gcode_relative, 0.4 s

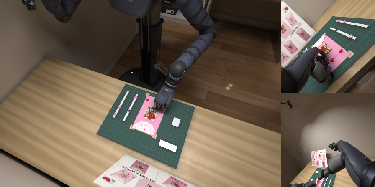R 450 -72 487, -9 93 -35, 94 20 28, 96, tips 15 -12 123, 21 106 124, 4 106 125, -13 107 122, -28 104 102. L 357 382 9, 0 -1 -100, -100 2 0, 11, tips 17 -28 106, 18 -63 107, 7 -44 64, -10 -41 57, -22 -41 52. Camera 759 584 813, -42 -34 -84, -58 81 -4

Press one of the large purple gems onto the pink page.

T2 G91 G1 X15.5 Y2.2 Z12.9 A-0.1 B-9.2 C0.0 S11.6
T2 M100 (thumb) 0.0 -1.7 -0.6
T2 M100 (index) 0.1 1.1 -0.1
T2 M100 (middle) 0.0 0.0 5.2
T2 M100 (ring) 0.0 0.4 4.0
T2 M100 (little) -0.7 0.5 1.8
